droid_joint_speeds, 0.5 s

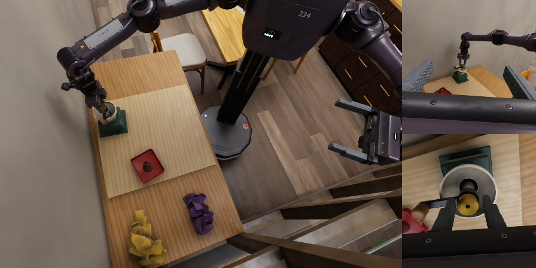R joints 66 61 -79 27 -75 4 -57, 438 -660 1011, 1 0 -100, -92 -39 0, 41. L joints 73 52 -46 84 -64 60 -122, 530 119 1462, -12 -99 -7, -99 12 7, 110. Torso joints 930. Base. Camera 818 -190 1852, -41 0 -91, -24 97 11

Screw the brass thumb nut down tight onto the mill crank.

[0.01, -0.02, -0.01, -0.04, -0.01, 0.01, -0.02, 0.99, 0.00, 0.00, 0.00, 0.00, 0.00, 0.00, 0.00, 0.00, 0.000, 0.000, 0.000, 0.000]
